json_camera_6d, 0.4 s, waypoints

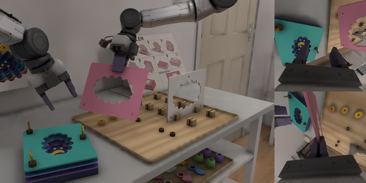R -63 -76 910, -23 96 -18, 36 26 90, 4. L -217 19 776, 35 81 46, 81 -51 29, 62. Base. Camera 400, 0 -96 -29
{"right": {"position": [-0.063, -0.076, 0.910], "rotation": [-0.902, -0.145, 0.407, 0.364, 0.256, 0.896], "gripper": 0.004}, "left": {"position": [-0.217, 0.019, 0.776], "rotation": [-0.477, -0.271, 0.836, 0.806, -0.513, 0.294], "gripper": 0.062}, "base": [0.000, 0.000, 0.000]}

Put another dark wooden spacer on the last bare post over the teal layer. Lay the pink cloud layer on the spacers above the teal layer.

{"right": {"position": [-0.074, -0.079, 0.922], "rotation": [-0.670, -0.242, 0.701, 0.520, 0.520, 0.677], "gripper": 0.000}, "left": {"position": [-0.202, -0.010, 0.848], "rotation": [-0.515, -0.260, 0.817, 0.708, -0.666, 0.235], "gripper": 0.062}, "base": [0.000, 0.000, 0.000]}
